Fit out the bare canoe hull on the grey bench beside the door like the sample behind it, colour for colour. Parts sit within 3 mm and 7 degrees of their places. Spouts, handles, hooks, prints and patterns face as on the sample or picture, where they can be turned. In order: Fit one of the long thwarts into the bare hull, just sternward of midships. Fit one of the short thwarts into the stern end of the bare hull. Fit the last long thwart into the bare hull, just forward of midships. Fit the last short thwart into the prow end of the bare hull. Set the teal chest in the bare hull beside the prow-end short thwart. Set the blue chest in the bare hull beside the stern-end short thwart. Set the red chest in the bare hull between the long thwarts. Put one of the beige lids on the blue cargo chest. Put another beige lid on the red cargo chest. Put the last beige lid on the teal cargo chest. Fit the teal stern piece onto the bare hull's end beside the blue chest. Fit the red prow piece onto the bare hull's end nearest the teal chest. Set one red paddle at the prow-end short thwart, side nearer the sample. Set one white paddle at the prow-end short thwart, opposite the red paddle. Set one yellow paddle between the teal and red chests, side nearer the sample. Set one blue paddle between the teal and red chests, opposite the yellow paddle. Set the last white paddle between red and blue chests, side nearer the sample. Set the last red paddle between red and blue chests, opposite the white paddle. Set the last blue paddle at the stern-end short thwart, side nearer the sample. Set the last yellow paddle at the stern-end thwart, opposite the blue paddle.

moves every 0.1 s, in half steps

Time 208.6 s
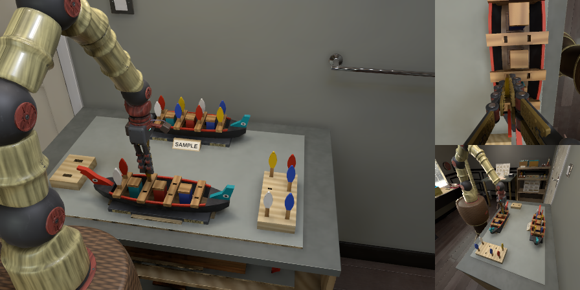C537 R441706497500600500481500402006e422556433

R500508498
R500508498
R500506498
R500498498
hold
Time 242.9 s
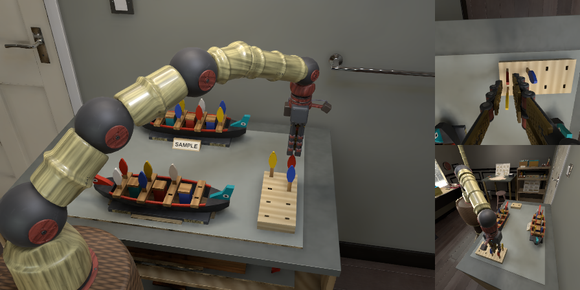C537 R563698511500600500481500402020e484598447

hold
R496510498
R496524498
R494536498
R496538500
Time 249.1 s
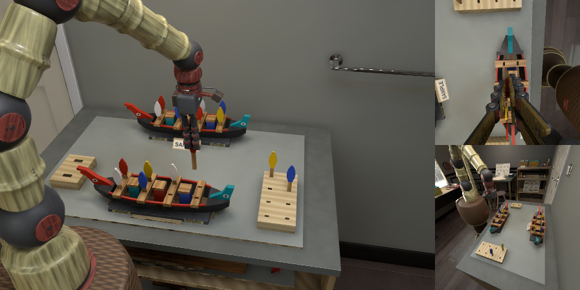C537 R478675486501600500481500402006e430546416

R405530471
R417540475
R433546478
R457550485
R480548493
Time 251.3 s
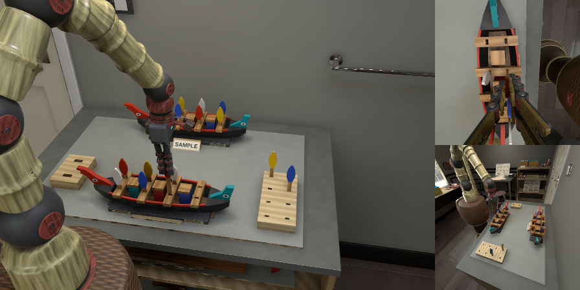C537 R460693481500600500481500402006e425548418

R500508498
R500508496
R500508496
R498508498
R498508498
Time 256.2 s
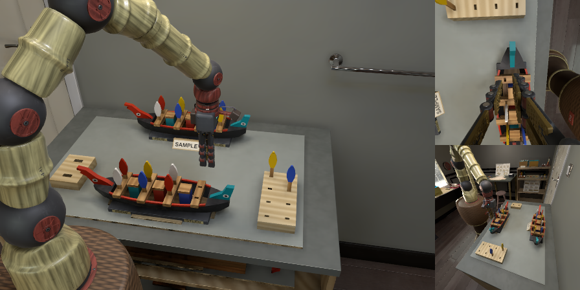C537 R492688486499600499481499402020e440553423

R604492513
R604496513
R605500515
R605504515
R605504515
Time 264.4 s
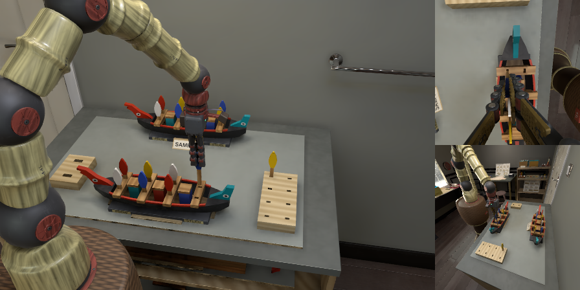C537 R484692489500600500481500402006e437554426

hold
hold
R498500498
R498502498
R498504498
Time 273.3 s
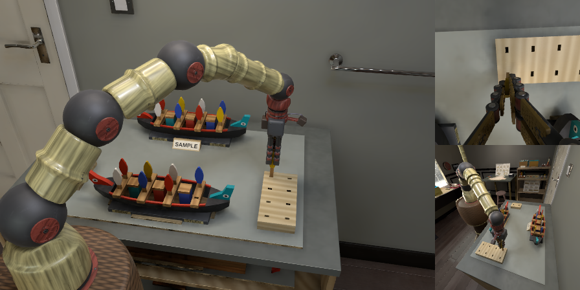C537 R546712515499600500481500402006e478596450

R498468498
R496464498
R496458498
R498450498
R498446498
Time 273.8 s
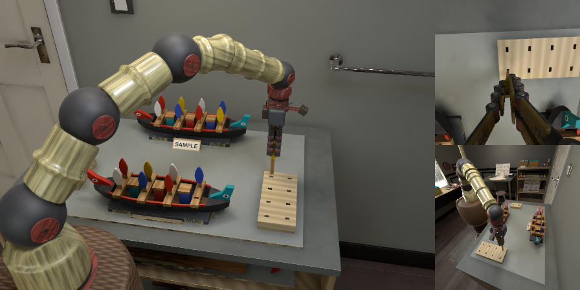C537 R546702515500600500481500402006e476591449

R498450496
R498458498
R498468498
R496480498
hold
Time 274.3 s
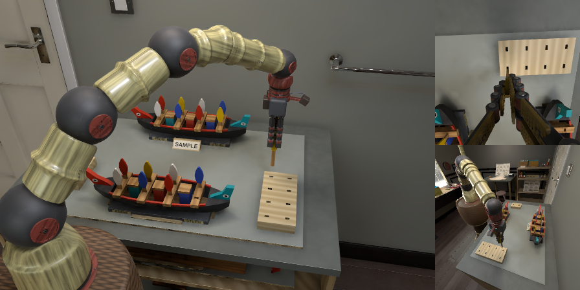C537 R546694515500600500481500402006e474587447

hold
hold
R492480494
R482464489
R457450475
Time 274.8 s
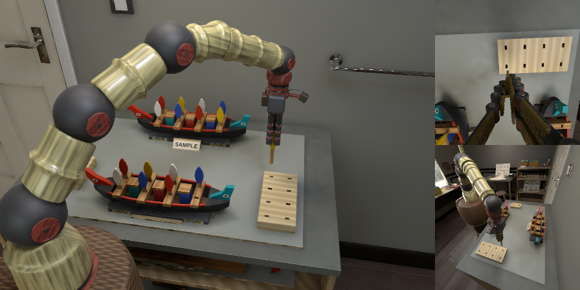C537 R544690514500600500481500402006e473584446

R435448462
R420452453
R414464451
R410476449
R410480449
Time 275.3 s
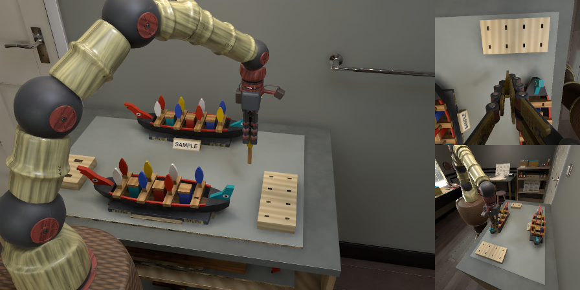C537 R522681501500600500481500402006e458565435

R410486449
R410488449
R408494447
R408498447
R408506447
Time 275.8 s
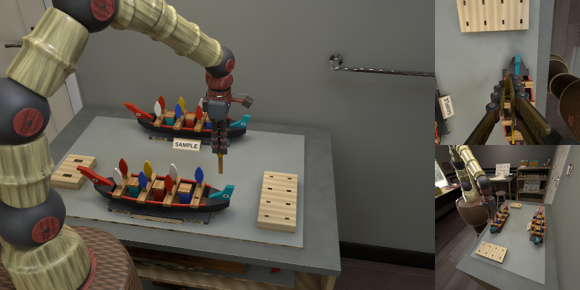C537 R499680487500600500481500402006e442552423

R412510451
R420520455
R433526460
R455536473
R478540487
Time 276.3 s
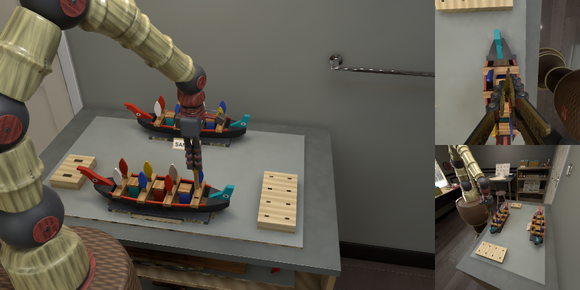C537 R482687477500600500481500402006e433548416

R490538494
R496526496
R498510496
hold
hold
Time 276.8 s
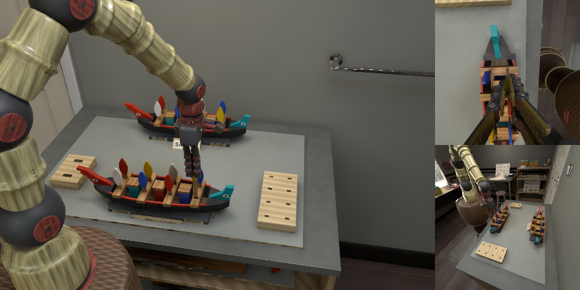C537 R481693477499600500481499402006e434550418

hold
hold
hold
hold
R500498498
R500502498
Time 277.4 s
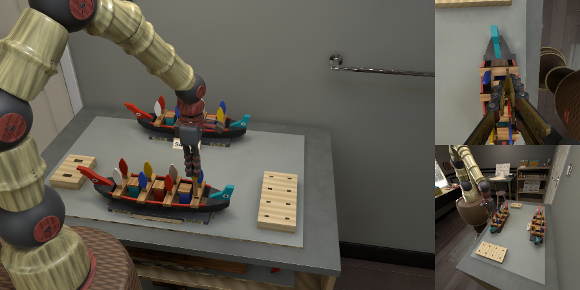C537 R481693477500600500481500402006e434550418

R498506498
R498508498
R498508498
R498508498
R498508498
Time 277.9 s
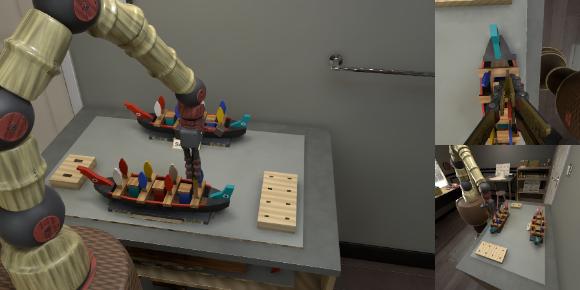C537 R481695477500600500481500402006e436552420

R498508498
R498508498
R498508498
R498508498
R498508496
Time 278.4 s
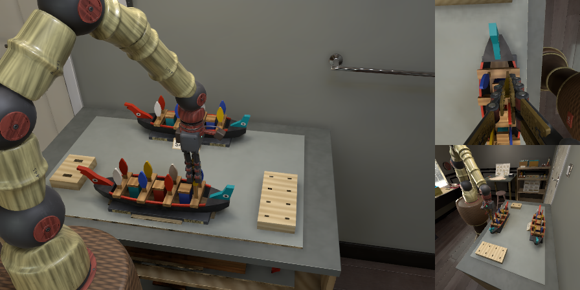C537 R481698477499600500481500402006e437553421

R498508496
R498508498
R498506498
R498508498
R498508498
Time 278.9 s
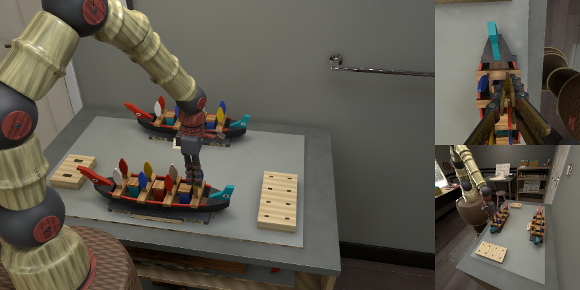C537 R481701477500600500481500402006e438554422

R498508498
R498508498
R498508498
R498508498
R498506498
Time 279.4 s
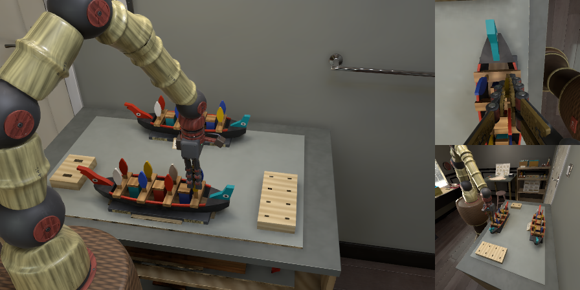C537 R481705477499600499481499402006e439556424

R498506498
R498508498
R498510498
R498508498
R498496498
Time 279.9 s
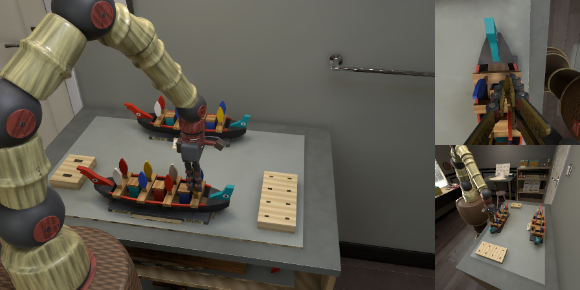C537 R481707477499600500481499402006e440557425

hold
hold
R498498498
hold
hold
R498496498500500500512
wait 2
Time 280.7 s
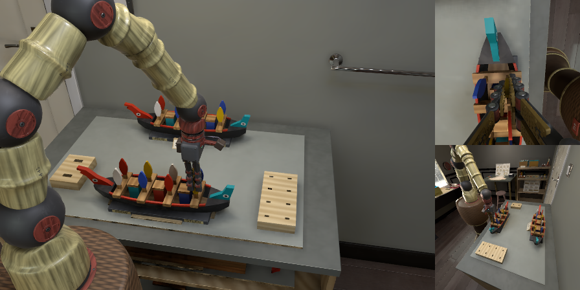C537 R481707477499600500481499402006e440557425

hold
hold
hold
hold
R498484498
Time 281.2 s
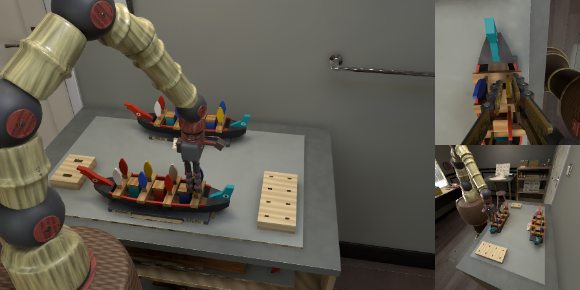C537 R481707477499600499481499402018e440557425

R498462498
R498432498
R496406498
R488392498
R480390501
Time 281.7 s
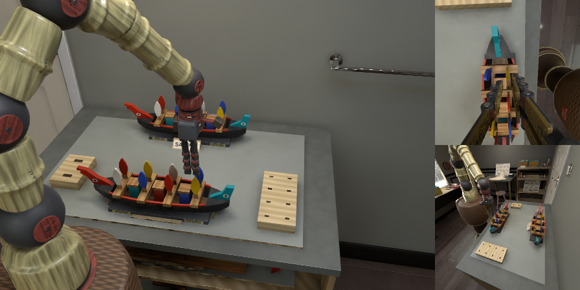C537 R480685477500600500481500402018e432548416

R466400501500500500500
R454412502
R446436500
R442460500
R454486500
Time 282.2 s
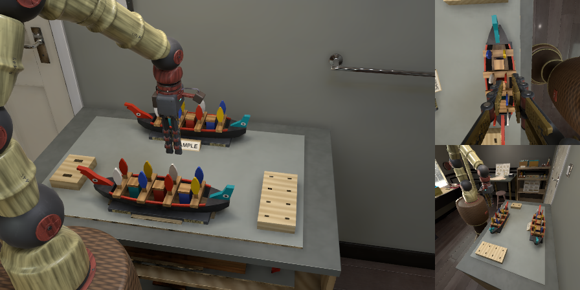C537 R467668477500600500481500402018e420541404

R474506501
R490512498
R498506498
hold
hold
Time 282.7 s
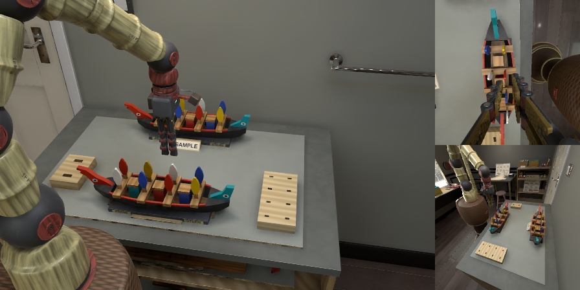C537 R465670477500600500481500402018e419541404

hold
hold
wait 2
R502498498
hold
hold
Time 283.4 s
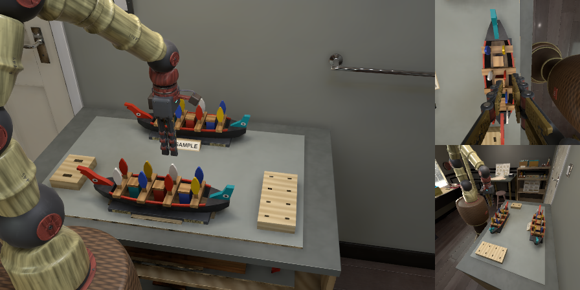C537 R465670477500600500481500402018e420541404

R498496498
hold
hold
hold
hold
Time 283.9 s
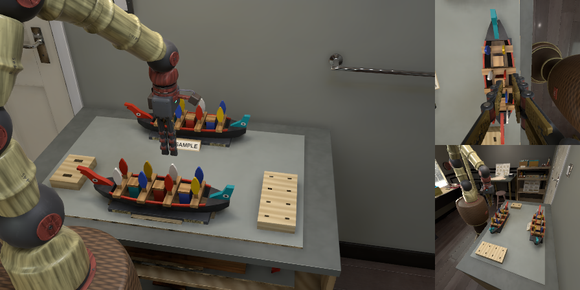C537 R465670477500600500481500402018e420541404

hold
hold
hold
hold
hold
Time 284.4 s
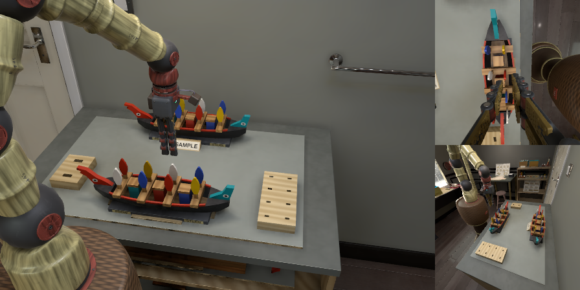C537 R465670477500600500481500402018e420541404

done
